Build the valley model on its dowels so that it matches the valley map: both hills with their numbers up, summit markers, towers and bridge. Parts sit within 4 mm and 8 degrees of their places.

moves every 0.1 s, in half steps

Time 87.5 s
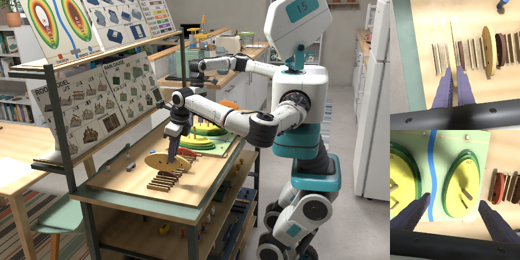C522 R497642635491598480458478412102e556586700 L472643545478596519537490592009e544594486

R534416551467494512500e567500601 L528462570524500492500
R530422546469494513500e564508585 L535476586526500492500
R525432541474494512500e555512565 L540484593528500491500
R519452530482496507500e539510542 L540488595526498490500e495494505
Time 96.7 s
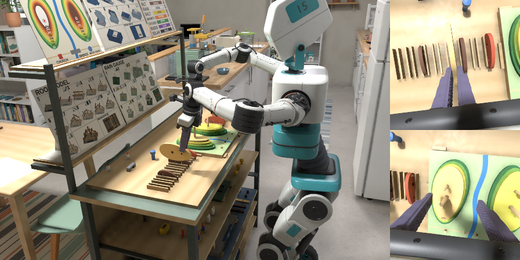C522 R495643634493599484541517590093e556573689 L482645571479596520537489592009e535587494

R534420551467496514500e570480620 L522444549530498491500
R534420551467494512511e574496611 L530458568534498490500
R531428544470494511500e569506592 L536472584534500490500
R525438539474496510500e560512572 L538480592535500488500
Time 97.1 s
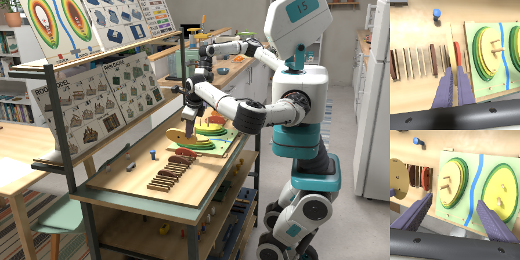C522 R503626644484590461534543584093e572571713 L489636587486589543535464586009e536587493

R519456528481498507500 L542482595535500488500
R511474516489498504500 L542482595535500488500
R503490507496498501500 L540482593533502486500
L540482593533502486500e483500517
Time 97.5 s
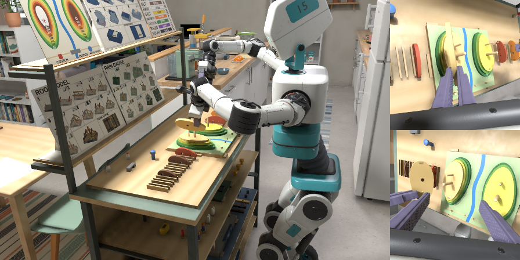C522 R505621648481587454532550581104e579573721 L498632608495576564530440574009e533588496

L542480595535502486500
L542480595535502486500
L540482593533502486500
L539484586529502485500
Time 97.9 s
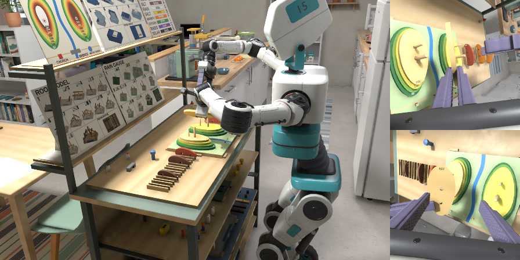C522 R504621648482587454532550581104e579573721 L508628629503558581523421556009e527589501

L530486568524502488500e477508526
L522490549518502491500
L512496526511502496500
hold
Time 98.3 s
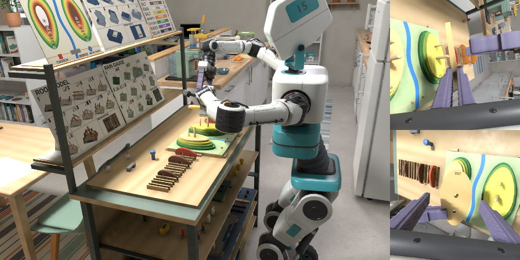C522 R504621648482587454532550581104e579573720 L511626638508549587519414547009e523591506

L500500502
hold
L500500500
hold
hold
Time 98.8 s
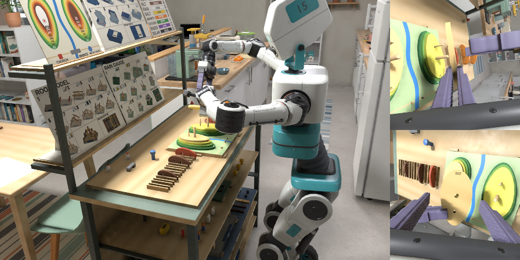C522 R504621648482587454532550581104e579573721 L511626638508549587519414547009e523591506

R498508498501494504500
R495518495501488506500
R492526490501488506500
R490532488503490507500
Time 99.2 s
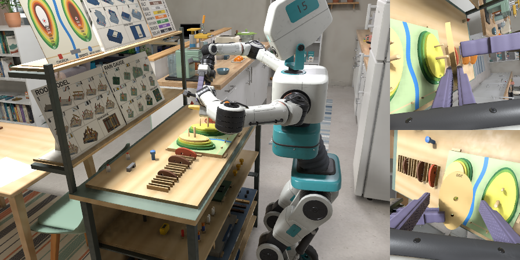C522 R503625646481586453524550583104e577575721 L511626638508549587519414547009e523591506

R494526489
R497516491500498502460
R499508496500500502460
R500502500500500500460
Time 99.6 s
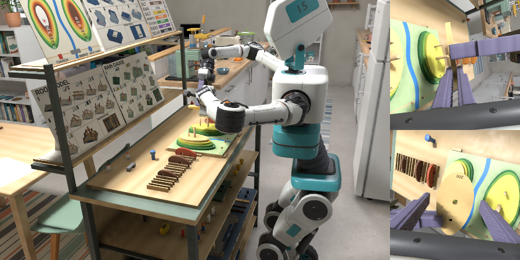C522 R502629645481586453521550584098e576577720 L511626638508549587519414547009e523591506

hold
R500498500500500500460
R500500500500500500490
R500500500500500500490 L500500500500498500517
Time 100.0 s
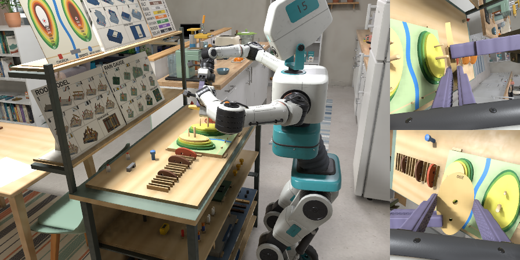C522 R503628645481586453521550584074e576577720 L512626638507549587519414547009e523591506

R500500500500500500490
hold
hold
R500500500500498502500 L500500498
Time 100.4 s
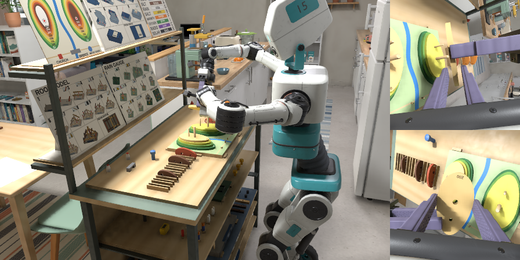C522 R503628645481586453521550584074e576577720 L511626638507549587519414547026e523591506

R502500502503488505500 L498494487
R503504507508474510500 L496488477498502500500
R504508511517452517500e491500492 L491486462492504501500
R507512516524430525500e490500490 L480488452484506501500
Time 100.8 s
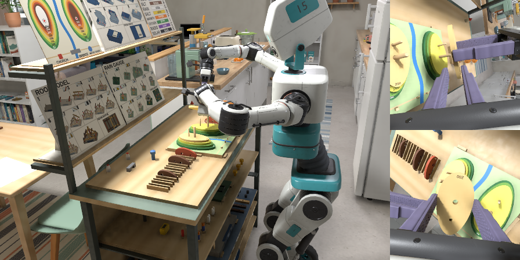C522 R503630647485589457491542590074e575577720 L510624631508552585520416550026e525591502

R509514518529418532500e489506492 L470494450475508502500
R508514522530410534500e491508494 L466500453469510501500
R510514522529406530500e489508494 L463502455465510500500
R510514522528406527500e489508494 L463504455465510502500
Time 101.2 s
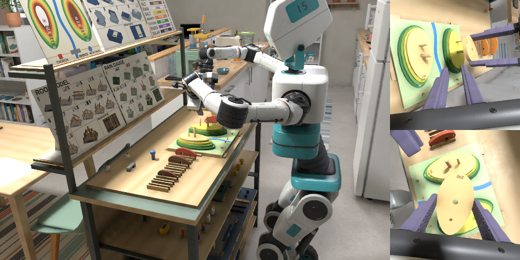C522 R506633651489594468426514566074e572579718 L502623620514570570525430567026e525587505

R509516520526404523500e489508492 L463506455465512502500
R511516520525402521500e488506490 L463506457465512500500
R511514520523402518500e489508492 L470504464471510501500
R510514522522402516500e489508492 L478504474477506502500
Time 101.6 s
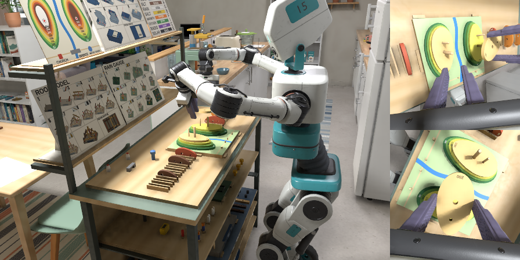C522 R508636656494598480400493497074e570581716 L495624612518584550531446578026e521581513

R510514522520400512500e489508492 L487502483486504501500
R509514520521400510500e489508492 L493502493
R509516520519400506500e488508490
R511516520518402503500e490504490
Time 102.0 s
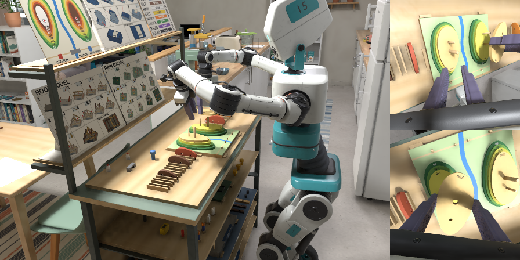C522 R510640660500600492432494427074e567583714 L494625610519587546532450580026e520579516

R509518518514414502500
R506518513512434502500
R503516509508460501500
R502512502504480501500
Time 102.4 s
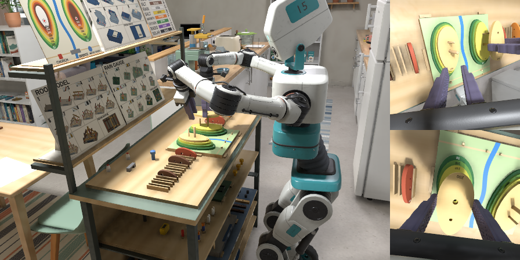C522 R511643663500600500469500405074e566585714 L494625610519587546532450580026e520579516

R502508502
hold
hold
hold
R498498500500498500500
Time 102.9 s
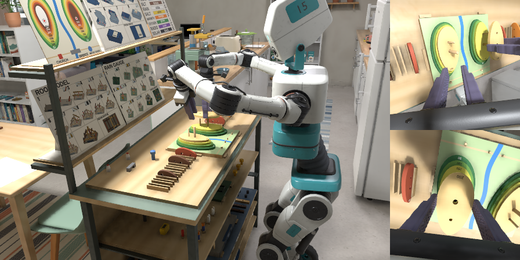C522 R511644663500600500470500404074e566585714 L494625610519587547532450580026e520579516

R498500500
R498506500
R498512500
R500516500
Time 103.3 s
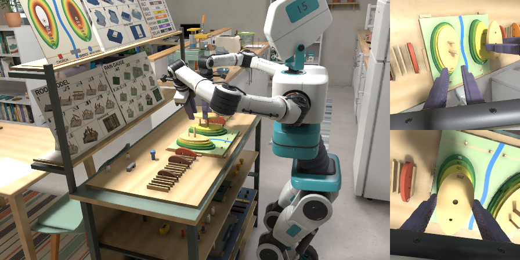C522 R511646663500600500471500404074e566586714 L494625610519587547532450580026e520579516

R500520500
R500526500
R500532500
R500540500e498514502
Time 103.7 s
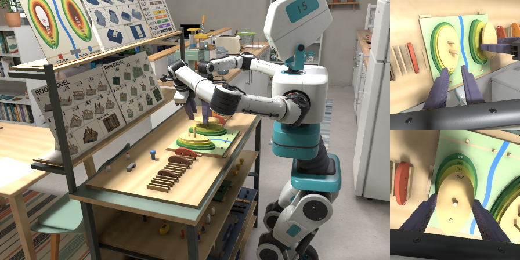C522 R511652663500600500471500404074e566589714 L494625610519587547532450580026e520579516

R500546500e501512504
R500534500e501512504
R500518500498500500514
hold
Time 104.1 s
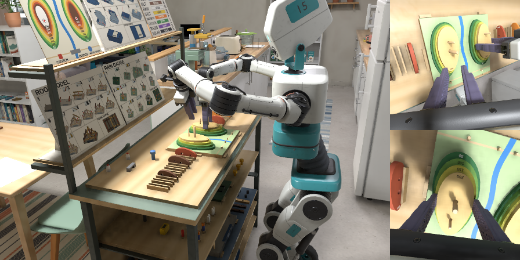C522 R511658663500600499471499404074e566591715 L494624610519587547532450580026e520579516

L500500500
hold
R500498500 L500498502500500500540
R500488500 L503498515500500500540
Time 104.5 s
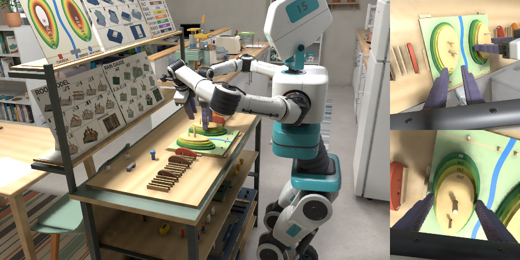C522 R511658663500600499471499404088e566592715 L494624611519587547532450580026e520579516

R502474502 L509496530500500500540
R508456514502500502500 L515494553500500500540
R515442527503500505500 L519492577500500500540e484478556
R526442547503502505500 L523490589500500500537e484474568
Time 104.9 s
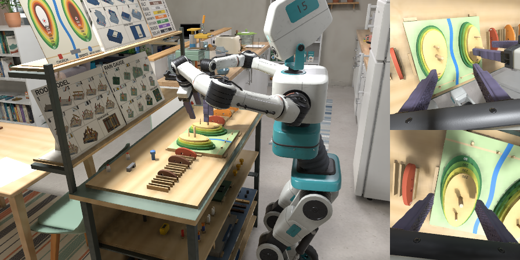C522 R513648668498600501471500404088e568587717 L497623624519587546532450580085e517576524

R535446567501504506500 L524488592e487478573
R541452576501502506500 L520490579
R546458581503502507500 L516494558
R546468583503504507500e581494549 L508496532
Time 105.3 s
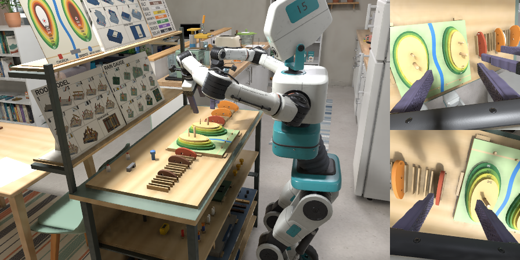C522 R523638685492600502469499405088e583585729 L501621640519587546532450581093e515573538

R547478588503504505500e582498543 L504498513500500500500
R549488590503502505500
R549496590503502505500
R551500590503502507500
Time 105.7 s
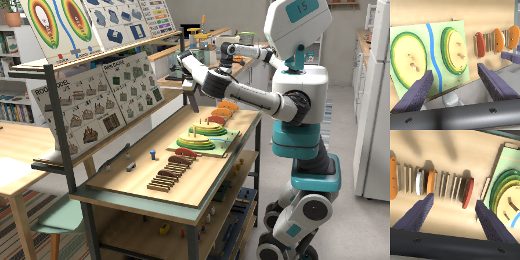C522 R534635705487599504467499406088e603587738 L502621641519587546532450581093e515572540

R551502590505504507500 L500500500
R549508590503504505500
R547516590503502505460
R547526588503502507460
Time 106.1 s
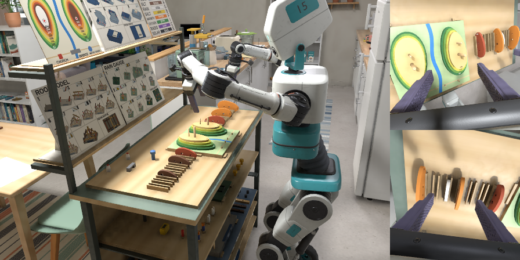C522 R545638725482598506465500406088e623594742 L502621641519587546532450580093e515572540

R548534584503504507460
R545536579503504507460
R538538572503502505462
R527534554503502505500
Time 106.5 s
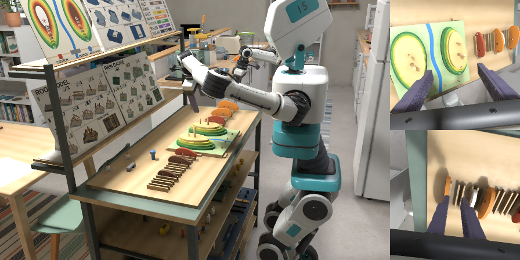C522 R554646742477597508463499407024e640600741 L502621641519587546532450580093e515572540

R514528535
R505516517
R499508506
hold
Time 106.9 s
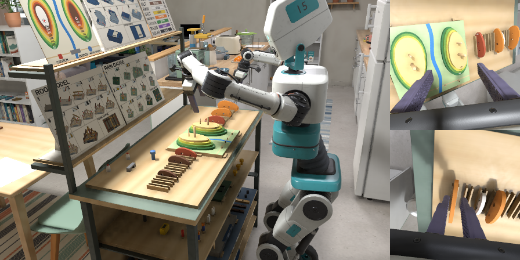C522 R555650746476597509463499407024e644601740 L502621641519587546532450581093e515572540

hold
hold
R498512500
R496526501
R493538505
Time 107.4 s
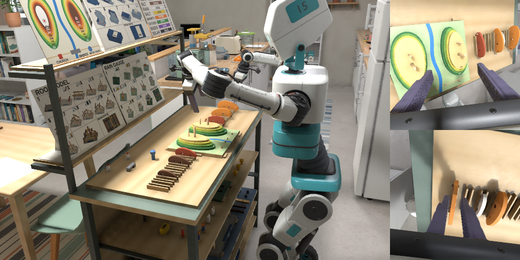C522 R554652746476597509463500407024e644602740 L502621641519587546532450581093e515572540

R491544504
R491536503502500502500
R496520501
R500508500
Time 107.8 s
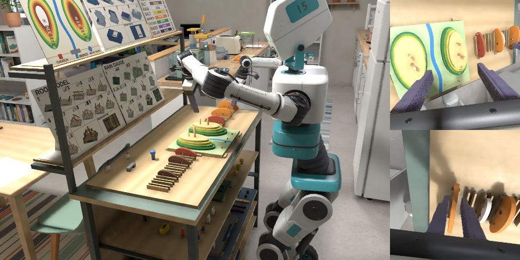C522 R553660746476597510463500407024e644602740 L502621641519587546532450581093e515572540

hold
hold
R500500500500500500476
hold
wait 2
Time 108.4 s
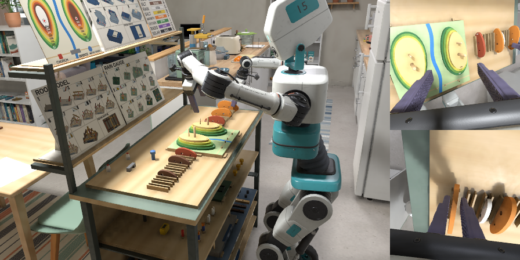C522 R553660746476597510463500407012e644602740 L502621641519587546532450581093e515572540

hold
hold
R500498500
R500492500
R498482500
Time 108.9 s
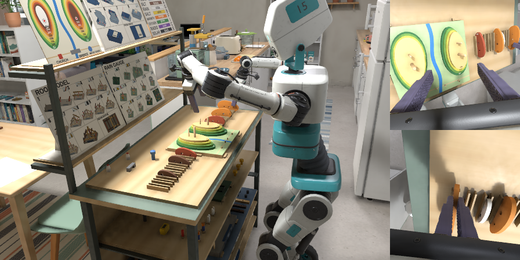C522 R553660746476597510463500407009e644602740 L502621641519587546532450581093e515572540

R498466498498500502500
R497452493493500503500
R490444476487500506500
R483448456482502509500
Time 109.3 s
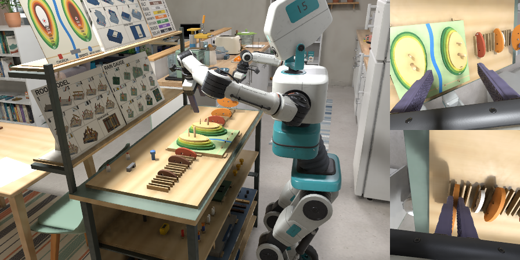C522 R552650744473596505463494407009e643601740 L502621641519587546532450581093e515572540

R476460433478502510500 L498500500
R467472415476500512500
R462478408477500512500 L500500500
R464480404477500512500
